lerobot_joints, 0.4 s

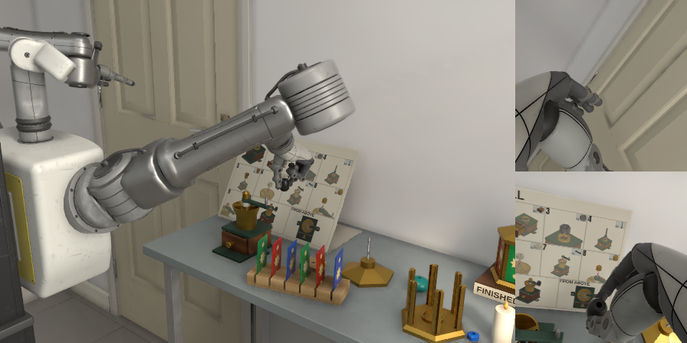R joints 120 83 -114 119 -103 47 -88, 577 -226 209, 11 34 -93, 95 -30 0, 9, tips 16 32 134, 17 67 135, 7 48 68, -11 46 61. L joints -17 126 39 123 -127 79 -9, 576 419 406, 94 -4 -33, -5 -100 -2, 104, tips 9 10 133, 25 -112 135, 7 -113 135, -11 -113 131. Torso joints 633. Base. Camera -516 -1054 690, 73 61 -31, 64 -77 0
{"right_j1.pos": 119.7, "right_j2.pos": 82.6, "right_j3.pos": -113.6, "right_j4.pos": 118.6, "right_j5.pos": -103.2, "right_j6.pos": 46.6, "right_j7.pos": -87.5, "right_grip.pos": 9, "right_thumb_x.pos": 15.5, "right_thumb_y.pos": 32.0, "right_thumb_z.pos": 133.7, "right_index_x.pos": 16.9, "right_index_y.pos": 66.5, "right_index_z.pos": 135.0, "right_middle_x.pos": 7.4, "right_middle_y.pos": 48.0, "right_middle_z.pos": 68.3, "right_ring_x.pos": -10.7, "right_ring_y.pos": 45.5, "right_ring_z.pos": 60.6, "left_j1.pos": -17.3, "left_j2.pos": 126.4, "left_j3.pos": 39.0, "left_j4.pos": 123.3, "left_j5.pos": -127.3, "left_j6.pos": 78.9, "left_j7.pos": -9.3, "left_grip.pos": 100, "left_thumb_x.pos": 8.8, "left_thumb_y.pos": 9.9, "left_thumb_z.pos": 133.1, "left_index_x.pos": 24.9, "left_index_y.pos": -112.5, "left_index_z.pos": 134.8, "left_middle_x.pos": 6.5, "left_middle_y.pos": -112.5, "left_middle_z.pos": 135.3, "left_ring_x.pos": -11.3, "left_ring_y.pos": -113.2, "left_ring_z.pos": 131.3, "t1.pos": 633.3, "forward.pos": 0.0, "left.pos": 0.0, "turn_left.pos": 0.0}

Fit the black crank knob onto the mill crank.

{"right_j1.pos": 119.0, "right_j2.pos": 76.6, "right_j3.pos": -111.4, "right_j4.pos": 122.8, "right_j5.pos": -109.4, "right_j6.pos": 49.0, "right_j7.pos": -74.4, "right_grip.pos": 0, "right_thumb_x.pos": 16.2, "right_thumb_y.pos": 44.8, "right_thumb_z.pos": 130.3, "right_index_x.pos": 18.8, "right_index_y.pos": 53.4, "right_index_z.pos": 130.9, "right_middle_x.pos": 7.3, "right_middle_y.pos": 47.9, "right_middle_z.pos": 68.3, "right_ring_x.pos": -10.7, "right_ring_y.pos": 46.2, "right_ring_z.pos": 60.4, "left_j1.pos": -17.3, "left_j2.pos": 126.5, "left_j3.pos": 39.1, "left_j4.pos": 123.3, "left_j5.pos": -127.3, "left_j6.pos": 79.0, "left_j7.pos": -9.2, "left_grip.pos": 100, "left_thumb_x.pos": 8.8, "left_thumb_y.pos": 9.9, "left_thumb_z.pos": 133.1, "left_index_x.pos": 24.9, "left_index_y.pos": -112.5, "left_index_z.pos": 134.8, "left_middle_x.pos": 6.5, "left_middle_y.pos": -112.5, "left_middle_z.pos": 135.3, "left_ring_x.pos": -11.3, "left_ring_y.pos": -113.2, "left_ring_z.pos": 131.3, "t1.pos": 633.5, "forward.pos": 0.0, "left.pos": -0.1, "turn_left.pos": 0.0}
